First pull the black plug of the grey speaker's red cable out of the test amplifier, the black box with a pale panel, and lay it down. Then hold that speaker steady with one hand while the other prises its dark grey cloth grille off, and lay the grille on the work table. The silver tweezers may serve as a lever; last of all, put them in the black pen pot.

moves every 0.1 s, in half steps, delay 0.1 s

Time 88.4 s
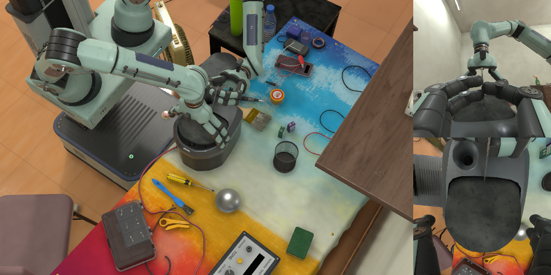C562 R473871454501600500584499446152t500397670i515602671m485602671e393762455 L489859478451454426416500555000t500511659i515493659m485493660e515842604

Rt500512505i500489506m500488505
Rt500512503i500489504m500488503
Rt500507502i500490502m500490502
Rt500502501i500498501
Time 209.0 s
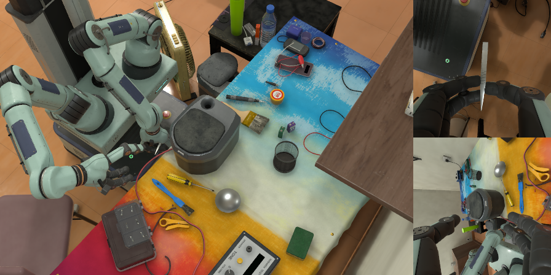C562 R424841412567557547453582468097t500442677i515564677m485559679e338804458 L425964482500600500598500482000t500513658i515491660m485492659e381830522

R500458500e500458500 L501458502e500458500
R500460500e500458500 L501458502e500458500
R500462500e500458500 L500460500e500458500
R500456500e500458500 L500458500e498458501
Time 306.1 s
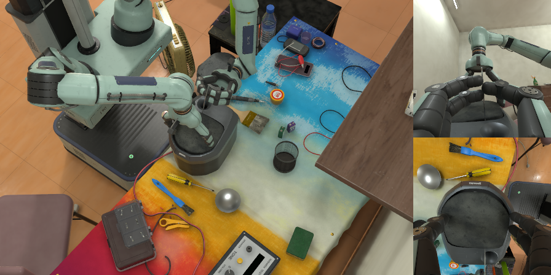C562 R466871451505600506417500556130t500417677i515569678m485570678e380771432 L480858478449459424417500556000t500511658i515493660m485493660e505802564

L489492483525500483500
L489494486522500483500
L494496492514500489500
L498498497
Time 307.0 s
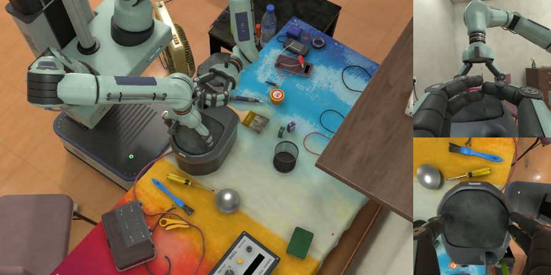C562 R466871451505600507417500556125t500420676i515568678m485568678e380771432 L478857474445480419417500556000t500511658i515493660m485493660e497789562

L498502497503500498500
L498502497
L499504498
L499506498
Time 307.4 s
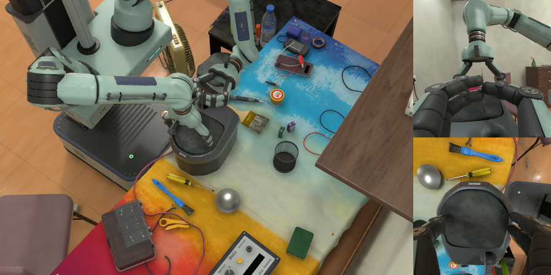C562 R466871451505600506417500556124t500421676i515567678m485567678e380771432 L478857474445482419417501556000t500511658i515493660m485493660e496789561

hold
hold
L500502500
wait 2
L504502505490498507500
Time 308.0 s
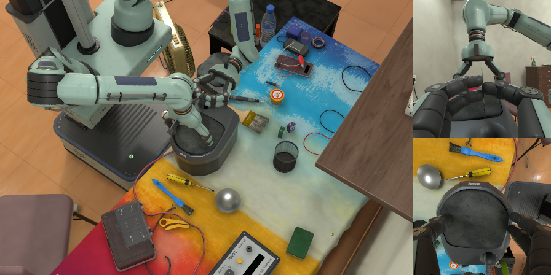C562 R466871451505600506417500556124t500421676i515567678m485567678e380771432 L478858474445482419417501556000t500511658i515493660m485493660e496789561

L509504511481496515500e532550506
L512506516475498517500
L511508514475500517500
L510510513475500517500
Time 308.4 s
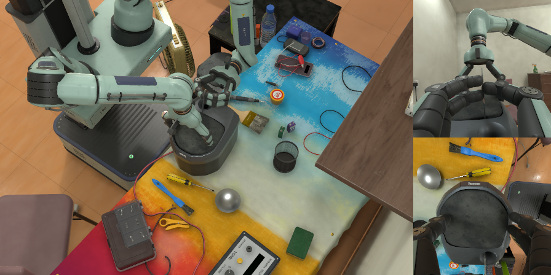C562 R466871451505600507417500556124t500421676i515567678m485567678e380770432 L479858476448467421416500555000t500511658i515493660m485493660e504801563

L510510513477500516500t500477483i500521484
L506508508485500509500
hold
hold
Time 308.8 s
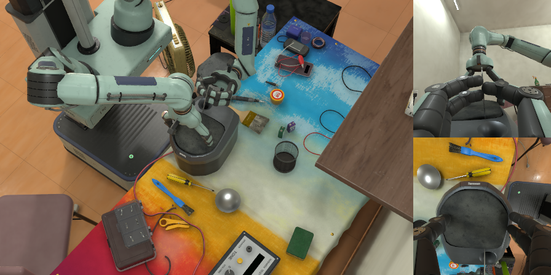C562 R466871451504600507417500556123t500421676i515567678m485567678e380770432 L481859478451453426417500555000t500511658i515493660m485493660e508811565

hold
L500500500498500501500
L500498500497500502500
L500496500495500504500
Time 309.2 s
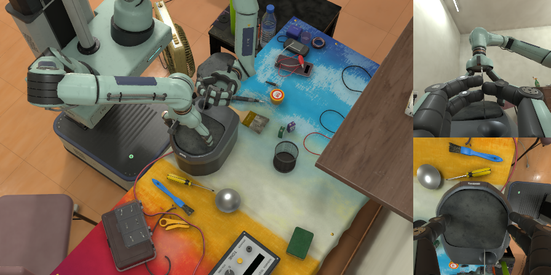C562 R466871451504600507417500556123t500421676i515566678m485566678e380771432 L481859478452452427416500555000t500511658i515493660m485493660e509811565

L500494500495500504500
L500494500495500504500
L500494500
L500496500497500502500
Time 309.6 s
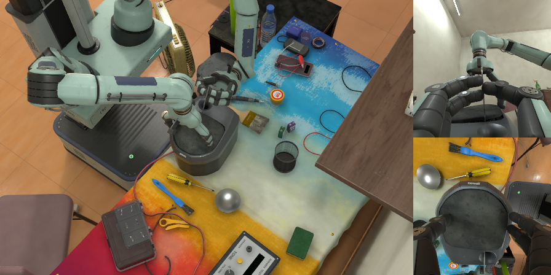C562 R466871451504600507417500556123t500421677i515566678m485566678e380771432 L481858479453449428416500555000t500511658i515493660m485493660e509813566

hold
hold
Rt500498500i500500501m500500501
Rt500492498i500513499m500513499
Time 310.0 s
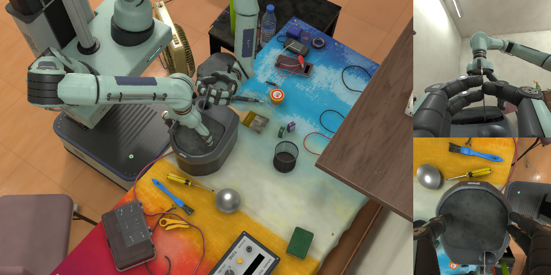C562 R466871451504600507417500556123t500421677i515566678m485567678e380771432 L481858479453448428416500555000t500511658i515493660m485493660e509813566

Rt500473490i500532493m500532493
Rt500464483i500539489m500539489
Rt500471484i500536486m500536486
Rt500483488i500525487m500525487
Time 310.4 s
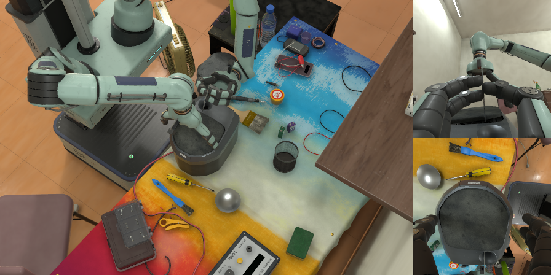C562 R466871451504600507417500556152t500388663i515604669m485604669e380771432 L481858479453448428416500555000t500511658i515493660m485493660e509813566

Ri500515491m500514491
Ri500507495
hold
R502500499
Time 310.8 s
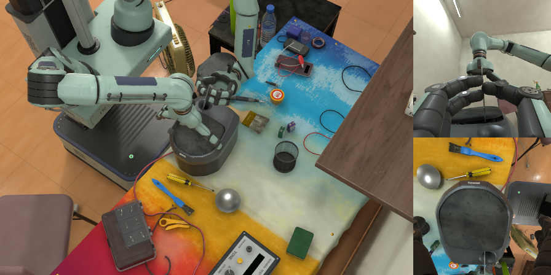C562 R466871451504600507417500556152t500381657i515618660m485618660e380771432 L481858479453448428416500555000t500511658i515493660m485493660e509813566

R508502497505498496500
R516504495511498491500
R524510494520498487500
R523516497527498482500
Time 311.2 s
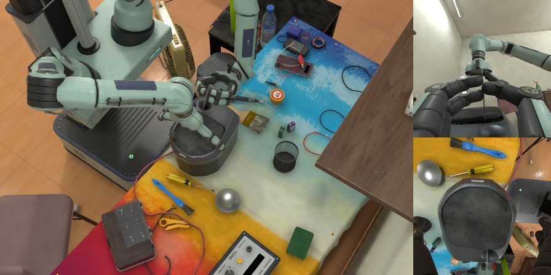C562 R470872451511598517417500555152t500381657i515618660m485618660e379773429 L481858479453448428416500555000t500511658i515493660m485493660e509813566

R516522498527498482500
R507524500523500484500
R504526502517500489500
R501528502510500493500
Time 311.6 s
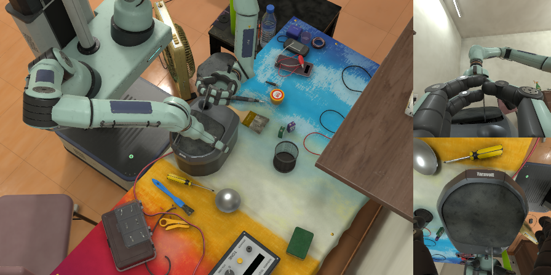C562 R472876451519593530416500555152t500381657i515618660m485618660e375781420 L481858479453448428416500555000t500511658i515493660m485493660e509813566

R501528502
R500524500
R498514501
hold
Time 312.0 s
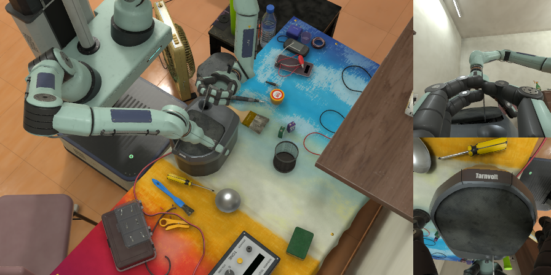C562 R472881451521593531416500555152t500381657i515618660m485618660e376783419 L481858479453448428416500555000t500511658i515493660m485493660e509813566

R500500500
hold
hold
Rt500504503i500496502m500496502
Rt500507507i500492505m500492505
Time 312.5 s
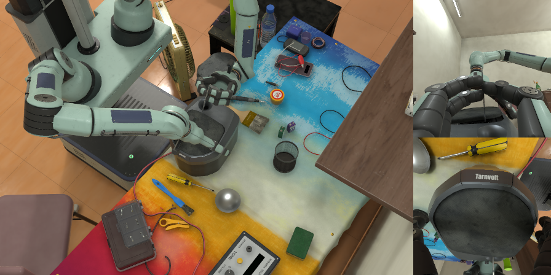C562 R472881451521593531416500555152t500382657i515617661m485617661e376783419 L481858479453448429416500555000t500511658i515493660m485493660e509814566

Rt500510509i500489507m500489507
Rt500512510i500488508m500488508
Rt500512509i500501499m500490507
Rt500503501m500499500
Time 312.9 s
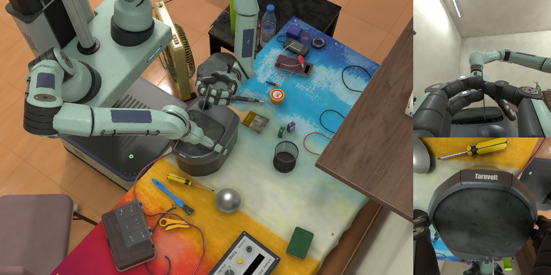C562 R472881451521593531416500555152t500390666i515612664m485608667e375783419 L481858479453448429416500555000t500511658i515493660m485493660e509814566

Rt500505502i500498500m500497501
Rt500508504i500492505m500492504
Rt500512506i500490506m500489505
hold
Rm500491505
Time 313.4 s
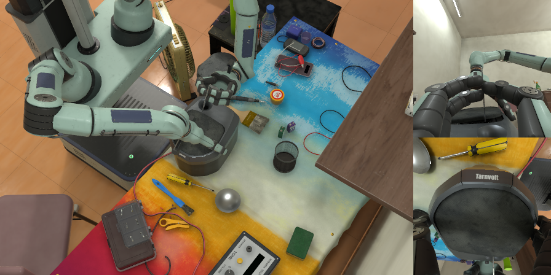C562 R472881451521593531416500555152t500391665i515612664m485608667e376783419 L481858479453448429416500555000t500511658i515493660m485493660e509814566

hold
Rm500491505
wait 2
L502500499
L505500496498500501500
L508500494
L510500493497500500500
L510500493497500500500i500521483
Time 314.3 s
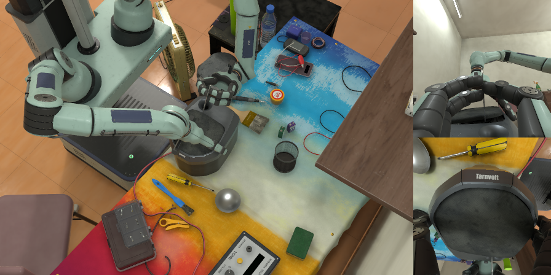C562 R472881451521593531416500555152t500391665i515612664m485608667e376783419 L482858478453447429417500555000t500511658i515493660m485493660e510815566

L510500493498498501500
Rt500510506i500490506 L511500494498498501500
L511500494498500501500
L510500493498500501500
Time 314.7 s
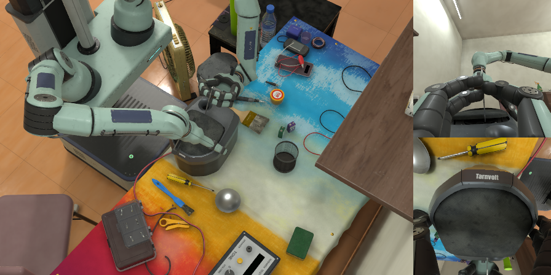C562 R472881451521593531416500555152t500391665i515612664m485608667e376783419 L485858477454446429416500555000t500511658i515493660m485493660e510817566

L510500493498500501500
L510500493498500501500
L506500495498500501500
hold
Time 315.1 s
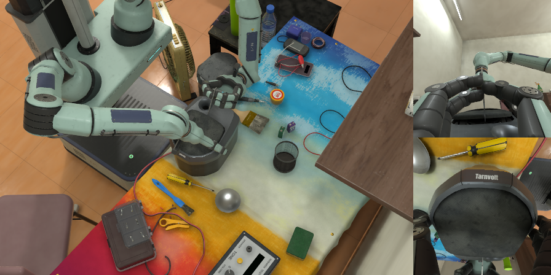C562 R472881451521593531416500555152t500391665i515611664m485608667e376783419 L487858475454445430416500555000t500511658i515493660m485493660e511818566

hold
hold
L500498500
L500496500498500501500
L502494499497500502500
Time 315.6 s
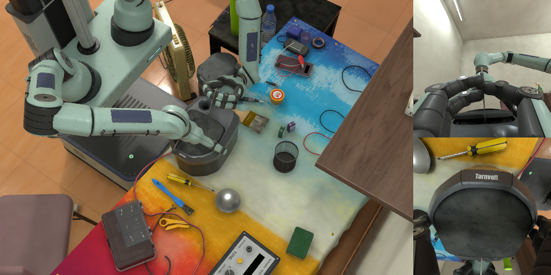C562 R472881451521593531416500555152t500391665i515611664m485607667e376783419 L487857475454445430416500555000t500511658i515493660m485493660e511818566

L502494499497500502500
L499492498497500502500
L499490498496500501500e498498494
hold
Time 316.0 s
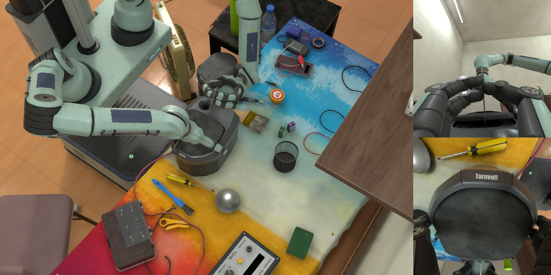C562 R472881451521593531416500555152t500391665i515611664m485607667e376783419 L487856475455443431416500555000t500511658i515493660m485493659e511819566

hold
hold
hold
L496502501
L494506505
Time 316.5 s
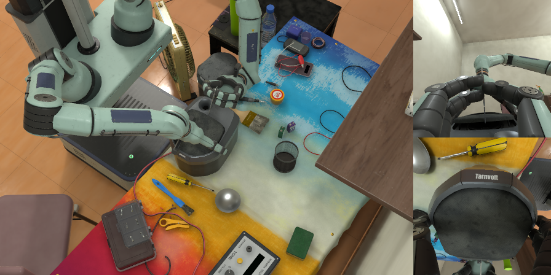C562 R472881451521593531416500555152t500391665i515611664m485607667e376783419 L487856475455443432416500555000t500511658i515493660m485493659e511818566

L492508506
L492506506501500502500
L491504505
L491502505502500499500
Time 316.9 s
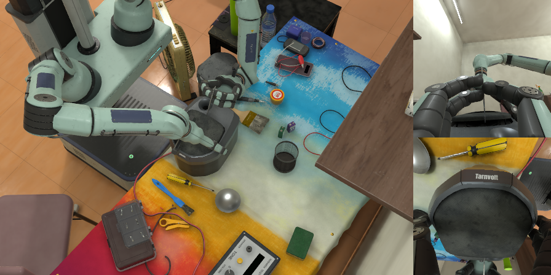C562 R472881451521593531416500555152t500391665i515611664m485607667e376783419 L485857476455443431416500555000t500511658i515493660m485493660e511819566

Rt500510506i500489506m500492504 L491502505
L489500506
L489500506
L489500506
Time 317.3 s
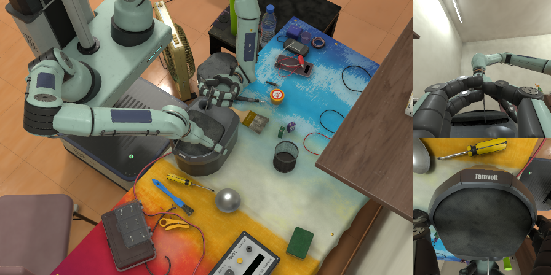C562 R472881451521593531416500555152t500390665i515611665m485607667e376783419 L483858478455444431416500555000t500511658i515493660m485493660e511818566

L489500506
L489500506
L489500506
L489500506
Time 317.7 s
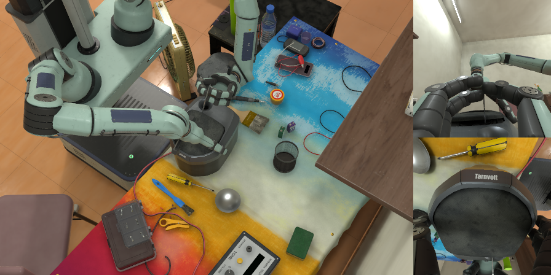C562 R472881451521593531416500555152t500390665i515610665m485607667e376783419 L481858479455444431416500555000t500511658i515493660m485493660e510817566

L489500506
L489500506
L489500506
L489500506
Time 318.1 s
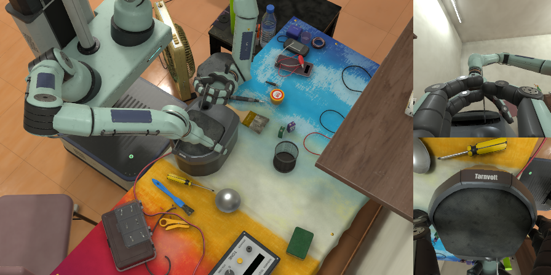C562 R472881451521593531416500555152t500390665i515610665m485607667e376783419 L479858480455444431416500555000t500511658i515493660m485493660e510817566

L489498506
L489498506
L490500503m500519487
L494500502
